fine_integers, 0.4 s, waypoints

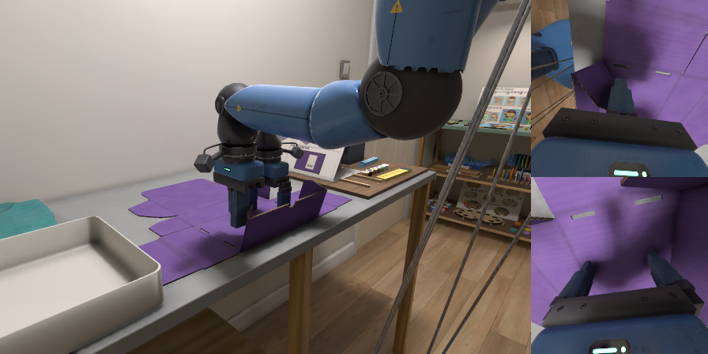R 457 51 15, 0 0 -100, -100 1 0, 94. L 407 181 47, 0 1 -100, 100 -2 0, 0. Base. Camera -54 569 311, 68 -68 -28, -71 -71 0
45740,5130,1482,-22085,22300,20,9385,40690,18092,4726,-22313,-21976,-114,0,0,0,0

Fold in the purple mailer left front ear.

45331,4858,355,-22100,22315,-2,9399,39160,16441,3172,-22330,-22011,-33,0,-4,1,-2
